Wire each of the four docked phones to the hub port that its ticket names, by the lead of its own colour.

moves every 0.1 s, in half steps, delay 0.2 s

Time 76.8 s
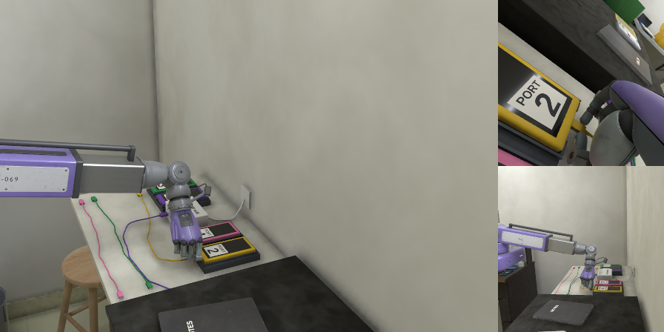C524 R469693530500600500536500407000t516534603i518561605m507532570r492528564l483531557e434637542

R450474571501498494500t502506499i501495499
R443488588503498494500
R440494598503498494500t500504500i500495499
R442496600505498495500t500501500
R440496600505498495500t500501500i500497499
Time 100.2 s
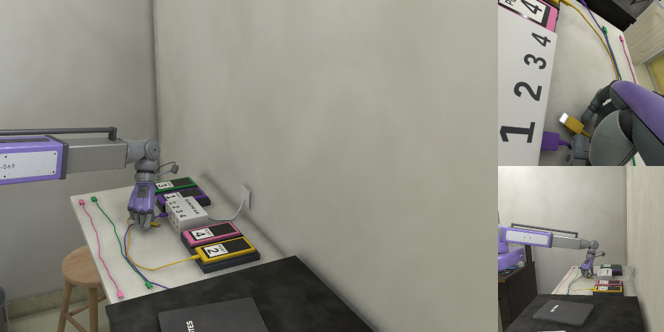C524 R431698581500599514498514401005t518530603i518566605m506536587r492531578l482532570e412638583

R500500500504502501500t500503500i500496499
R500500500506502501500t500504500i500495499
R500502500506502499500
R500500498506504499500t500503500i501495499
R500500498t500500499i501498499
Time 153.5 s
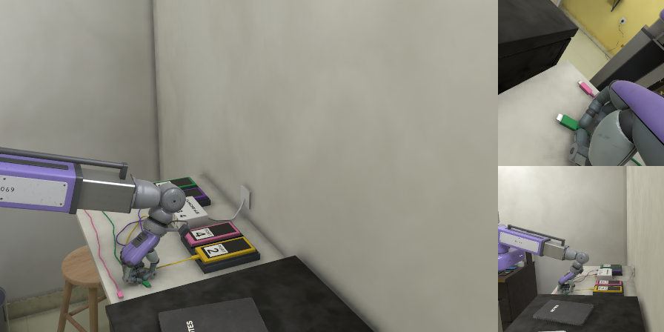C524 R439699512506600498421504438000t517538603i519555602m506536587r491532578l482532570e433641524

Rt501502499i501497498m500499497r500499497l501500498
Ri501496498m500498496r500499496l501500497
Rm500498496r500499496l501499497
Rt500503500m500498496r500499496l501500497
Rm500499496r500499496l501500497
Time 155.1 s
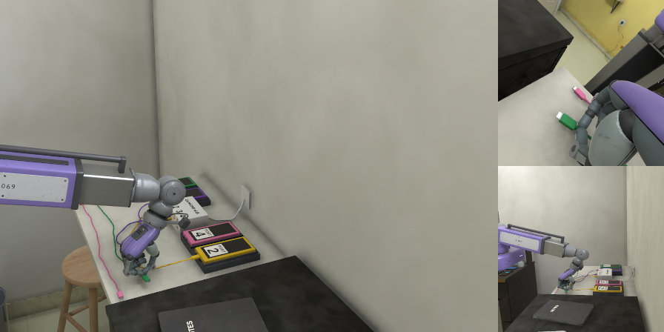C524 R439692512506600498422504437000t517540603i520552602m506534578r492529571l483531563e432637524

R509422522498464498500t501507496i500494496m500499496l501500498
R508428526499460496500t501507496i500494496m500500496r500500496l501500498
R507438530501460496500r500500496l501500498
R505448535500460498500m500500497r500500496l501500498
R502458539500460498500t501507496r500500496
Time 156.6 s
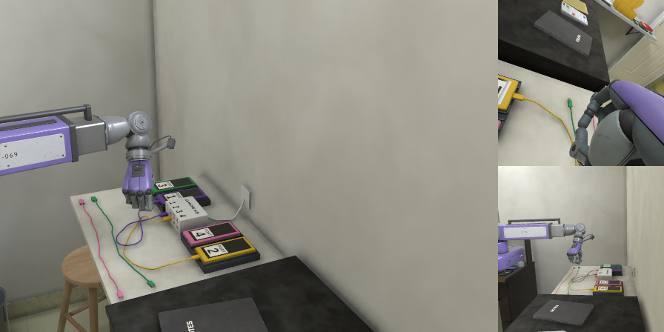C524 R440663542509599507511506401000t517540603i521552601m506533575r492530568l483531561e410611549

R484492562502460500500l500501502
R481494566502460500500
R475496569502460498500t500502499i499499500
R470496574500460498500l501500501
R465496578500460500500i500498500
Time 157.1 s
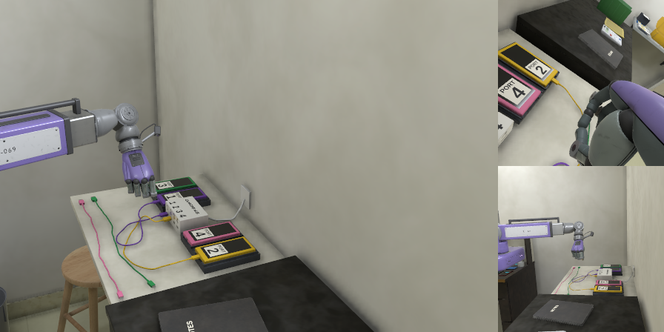C524 R436661558506599510545507411000t517540603i521552601m507533578r492529570l482531563e401609557

R465498582502460500500t501502499
R466500574502466500500i500498499
R472500560502472500500
R484498534502482500500
R494498511
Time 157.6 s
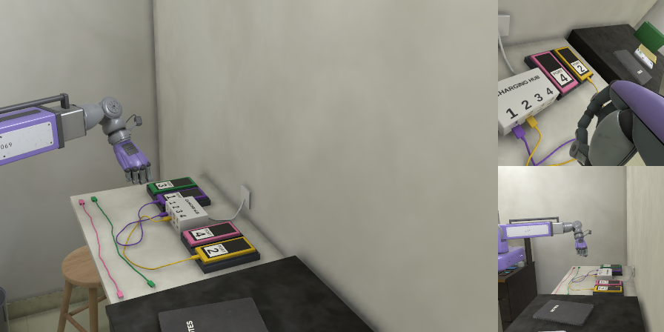C524 R428661577503599512570506429000t517541603i520552602m507533578r492529570l483531563e389609568

hold
hold
Ri500499499
hold
hold
R501498496
hold
R501498496t500501499
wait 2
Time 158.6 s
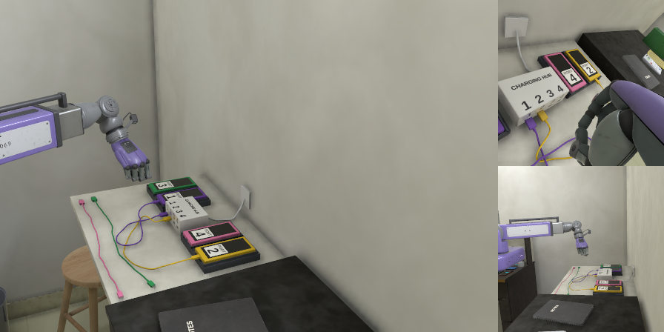C524 R426660581502599513575507434000t517541603i520552602m507533578r492529570l483531563e387609570

hold
R502502488500508500500i501500500m500500501r499500500l501500501
R504508476500518500500t500498500i499504501m500501503r499501503l500500502
R506514462500528502500t500494501i498509503l500501506
R509516455498534502500t500493501i498510503m500503508r500501503
R510518451498538500500i499507502r500501503l500502506
R510520449498540500500m500501504r500501503l500501502
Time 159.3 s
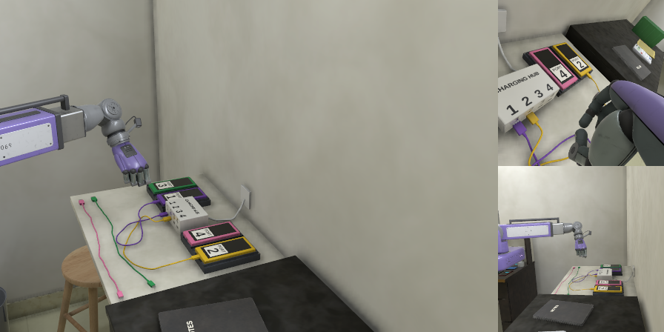C524 R427663576503599512565507424000t517537604i519558603m507534581r491530573l482531566e389610569

R510520447498542502500m500501502l500501502
R510520447498542502500r500500502
R510520447498542502500
R510520447500540502500l501500501
R513520445500540500500
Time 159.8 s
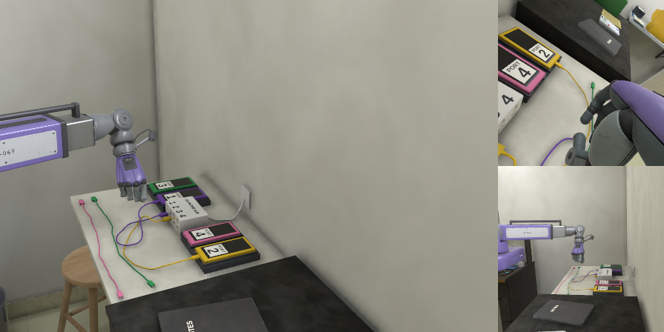C524 R430668563507599509534506406001t517533604i518562605m507536587r492531578l481532570e396615565

R510520447498542502500
R510520447498542502500
R510520447498540502500
R510520447500540502500
R510520449500542502500
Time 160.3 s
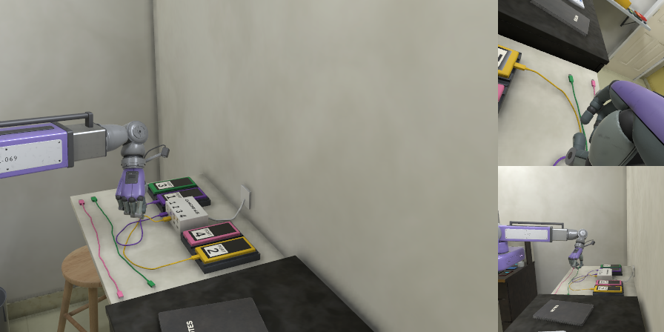C524 R433674550508600505498506400001t517533604i518563605m507537587r492531578l482532570e406619559

R512520447500542502500
R512520447498540502500
R510520447500540502500
R510520447500542500500
R510522447500542500500
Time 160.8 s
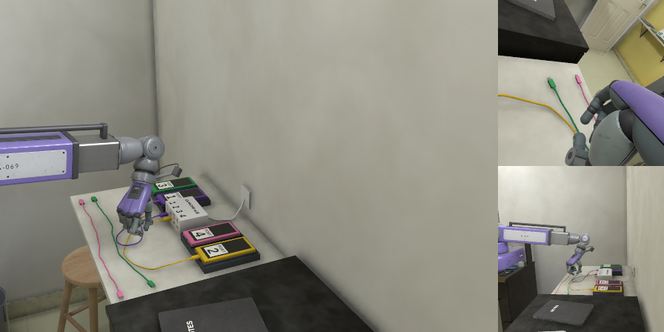C524 R436679537508600502463505407001t517533604i518563605m507537587r492531578l482532570e417624550

R510522447500540502500
R510522447500540502500
R510522447500540502500
R510522449500540502500
R509520453500538502500
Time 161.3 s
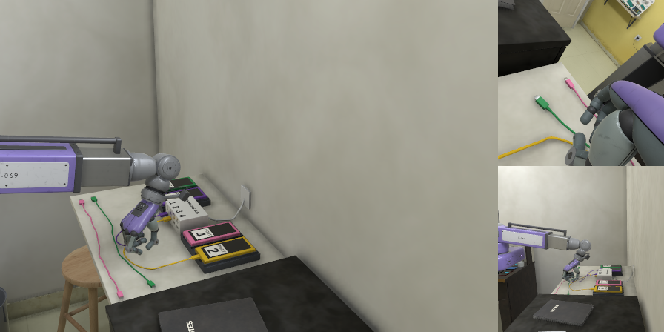C524 R438685524507600499432504427001t517533604i518563605m507537587r492531578l482532570e428629537

R508516461500530500500
R506512473500520500500
R502506484500510500500
hold
hold
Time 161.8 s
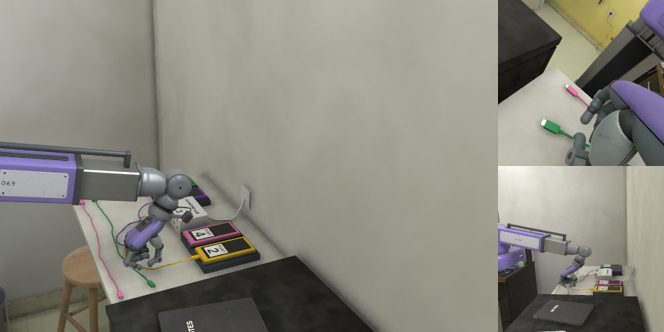C524 R441690514506600497415504447001t517533604i518563605m507537587r492531579l482532570e436634525

hold
hold
R500498500
R500498502
hold
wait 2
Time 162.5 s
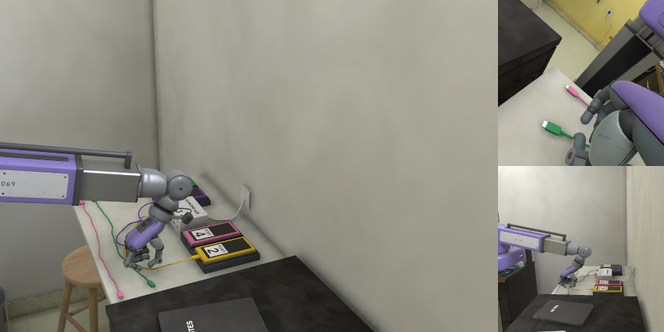C524 R441690514506600497415504448001t517533604i518563605m507537587r492531579l482532570e437634524

R503512494504500503500t500502499i500498499r500500499
R506526489506500503500t501505498i501495498m500499498r500499497l501500498
R506534491506500503500t500502499i500498499m499500500r500500499l500501500
R503532494t500500501i500501501l500500501
R501526496t500498501m500500501
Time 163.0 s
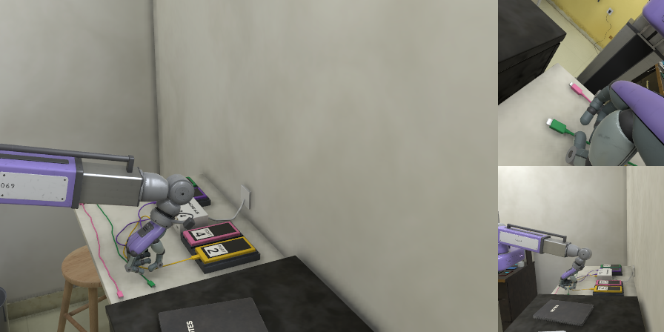C524 R442693513504600500415504448000t518536603i519560603m507536586r492531577l482532569e438636523

R501520496l500500501
R500514498
R500512500
R500516500
R500520500t500502500i500500501
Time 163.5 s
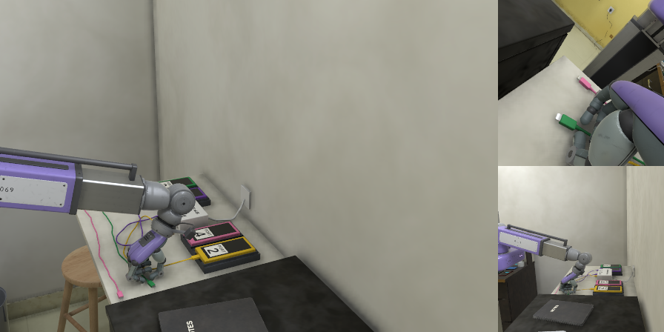C524 R442699513504600500415503448000t518534604i519561603m506536587r492531578l482532570e439641522

R502520500t500504501i500497502
hold
Rt500503502
Ri500498502
Rt500503503i500498502
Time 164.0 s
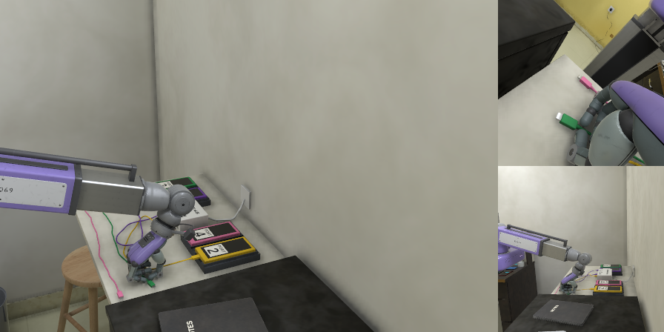C524 R442699513504600500415504448000t517537602i520556601m506536587r492531578l482532570e439642522

Ri500498502
Rt500500502i499501502
Rt501502501i500498501m500499497r500499498l501500498
Rm500499496r500499496l501500497
Ri500498501m500498496l501499497
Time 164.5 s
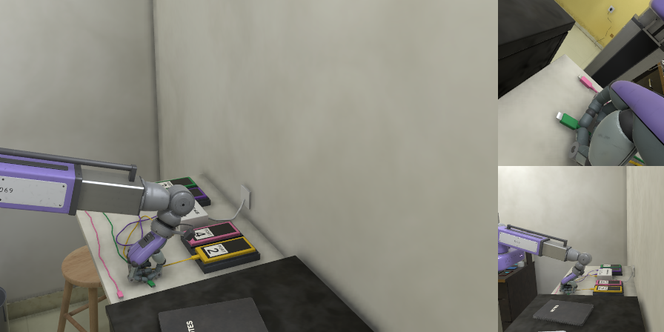C524 R442699513504600500415504448000t517540601i520554601m506536587r492531578l482532570e439642522

Rm500499496r500499496l501499497
hold
R500516498
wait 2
R500510498
R500504498
R500500500
R500494500
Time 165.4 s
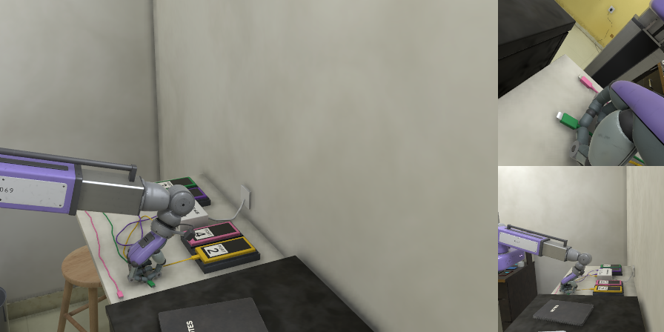C524 R442699513504600500415504448000t517540601i520554601m507535581r492530573l482531566e439642522

R500490500t501503500i501497500m500499499r500500498
R500484500i501497499
R498480502500498500500t500504499i500497499m500499499l501500499
R497476508498494500500t500505498i500496498m500499496r500499496l501500497
R496472515496486497500m500499496l502500496
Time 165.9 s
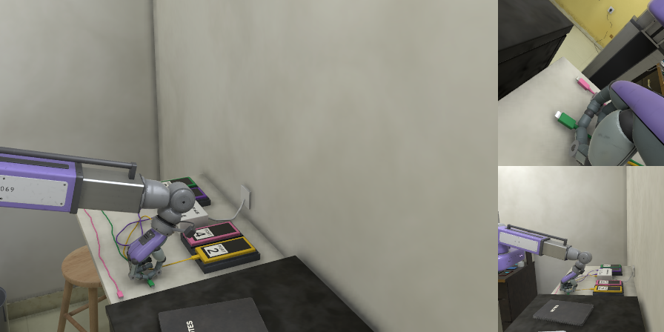C524 R442697513504600500415504448000t518540603i520553602m507534580r492530572l482531565e439640522

R497468522495478495500i501496497m500499496r500499496
R495472519495478495500m500499496r500499496l501500496
R496478515496482497500t501505497m500499496r500499496
R499486508498490500500m500499496r500500496l500500497
Rm500500497
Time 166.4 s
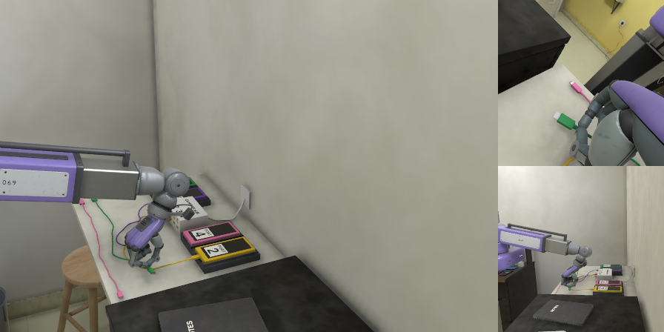C524 R441690517507600497423504436000t517541604i520552602m507532575r492528568l483531560e434635529

Rm500500497r499500497
Rm500501498r499501497
hold
R500496502500496498500l501500500
R499488506500490498500r500500499
R500474512500480498500
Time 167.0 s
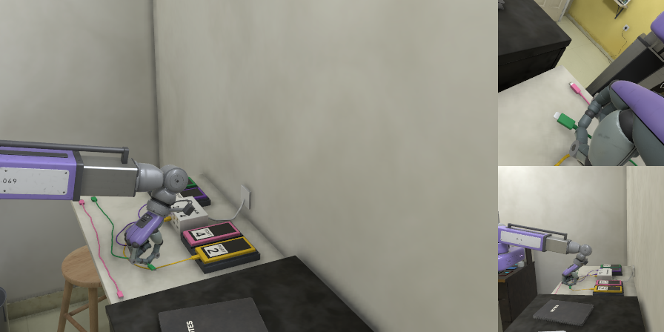C524 R441689518507600497425503434000t518541604i520552602m507533570r492529564l483531557e433633530

R501464516500472498500
R501458520500466498500
R502454525500462498500
R500456526500462498500
R499462530500462498500
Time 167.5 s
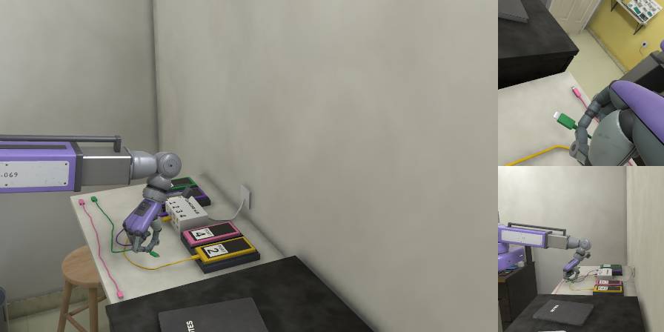C524 R441681522509600499442505419000t518541604i520552602m507533570r492529564l483531557e429627535

R499468534500462498500i501496498
R498470536500462498500t501506497i501495497
R497478530502468500500t501507496i501494496
R498490516502482500500t501509495i500493495
Rt501510494i501492494
